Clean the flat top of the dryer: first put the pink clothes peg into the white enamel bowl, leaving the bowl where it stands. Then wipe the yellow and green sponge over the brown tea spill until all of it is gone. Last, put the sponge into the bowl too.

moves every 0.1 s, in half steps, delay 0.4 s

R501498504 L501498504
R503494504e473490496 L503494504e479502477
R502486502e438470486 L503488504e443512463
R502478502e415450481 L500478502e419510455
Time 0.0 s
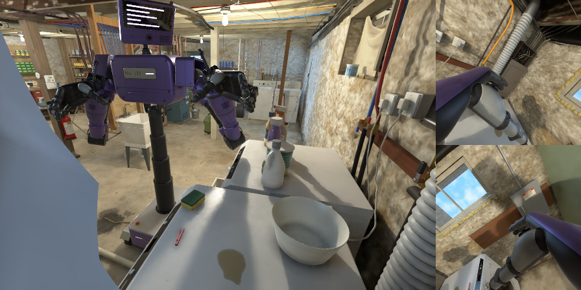C523 R336549486564536432427503432168t526481716i537682718m507683719r478684713l451681680e279631597 L507528428470533411407512536168t526518716i537318718m507317719r478316713l451319680e534616555

R498468502e408434480 L498468502e415498453
R501460504e408422480 L501460504e415486455
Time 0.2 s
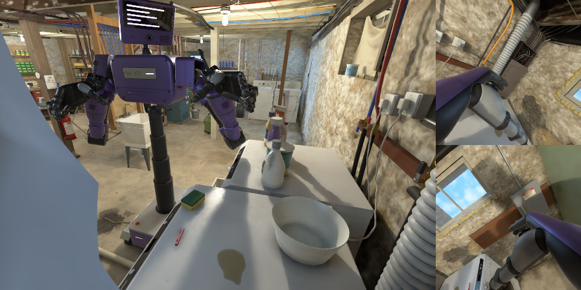C523 R337549486564536433427504432168t526481716i537682718m507683719r478684713l451681680e278631597 L507528428470533411407512536168t526518716i537318718m507317719r478316713l451319680e534616555

R503454506e410414480 L503452506e417478455
R501450504e429418481 L505450503e421470452
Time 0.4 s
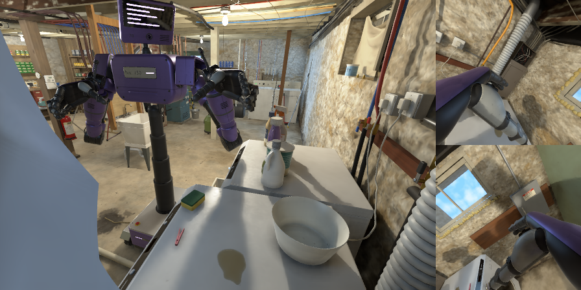C523 R337547486564536432426503433168t526481716i537682718m507683719r478684713l451681680e273629595 L507527428469533411408512536168t526518716i537318718m507317719r478316713l451319680e529617552

R500450502e458434488 L502450502e427466455
R503454504e477448497 L500454502e435466465
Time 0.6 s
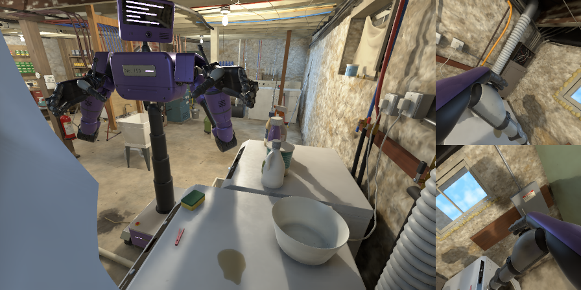C523 R336544485563536431426503433168t526481716i537682718m507683719r478684713l451681680e265622593 L507523428469533411408512536168t526518716i537318718m507317719r478316713l451319680e520617548

R503456504e486456504 L503458504e438466472
R503456506e489460506 L503456504e436466474
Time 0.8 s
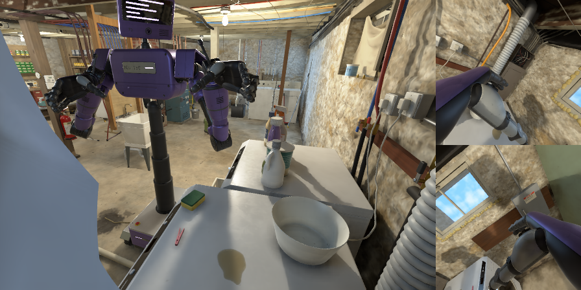C523 R337538486563535431426503433168t526481716i537682718m507683719r478684713l451681680e256613590 L507517428469533411408512536168t526518716i537318718m507317719r478316713l451319680e511615544

R503458504e489460508 L503458504e434464477
R503460504e489462512 L503462504e431466481
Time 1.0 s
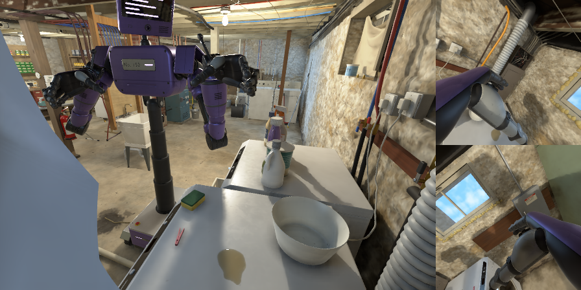C523 R336533486564536432426504433168t526481716i537682718m507683719r478684713l451681680e253605588 L507512428469533411408512537168t526518716i537318718m507317719r478316713l451319680e504611540

R503466504e486464518 L503468504e428468488
R505476503e486472518 L503474504e430474489
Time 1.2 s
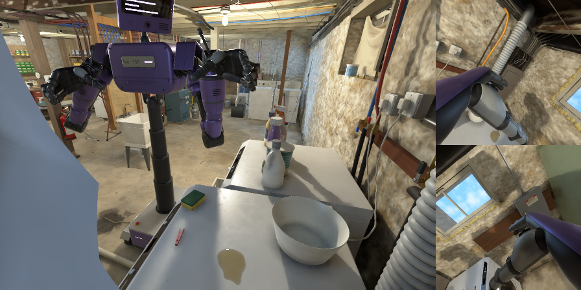C523 R336528486564536432426504432168t526481716i537682718m507683719r478684713l451681680e252600588 L507508428469533411408512536168t526518716i537318718m507317719r478316713l451319680e499607537

R503486504e490486514 L503486504e431486485
Re491498507 Le445496485
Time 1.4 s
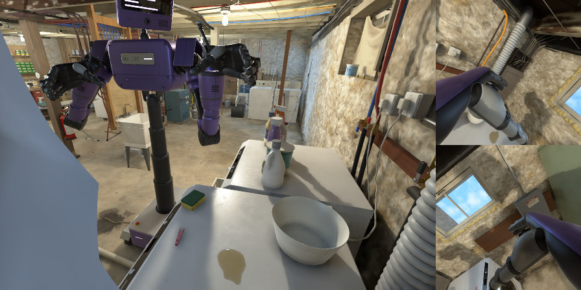C523 R336524486564536432426503432168t526481716i537682718m507683719r478684713l451681680e252596588 L507503428469533411408512536168t526518716i537318718m507317719r478316713l451319680e493603535

hold
hold
